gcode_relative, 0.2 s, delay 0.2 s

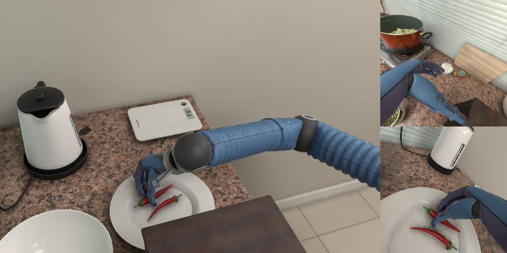R 708 -661 25, 20 7 -98, 36 -93 1, 27, tips 15 21 145, 23 62 142, 6 64 142, -11 65 138. L 723 -52 289, 45 -60 -66, -57 -76 30, 116, tips 15 27 139, 23 -111 142, 6 -111 142, -11 -111 137. Camera 831 -22 817, -26 -72 -65, -95 32 3

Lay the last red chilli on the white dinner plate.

T1 G91 G1 X-17.8 Y10.1 Z38.8 A0.0 B0.0 C0.0 S60.8
T1 M100 (thumb) -0.1 -2.7 -1.0
T1 M100 (index) -0.1 2.1 -0.5
T1 M100 (middle) -0.3 2.9 -0.7
T1 M100 (ring) 0.0 2.5 0.0
T2 G91 G1 X0.3 Y0.1 Z0.1
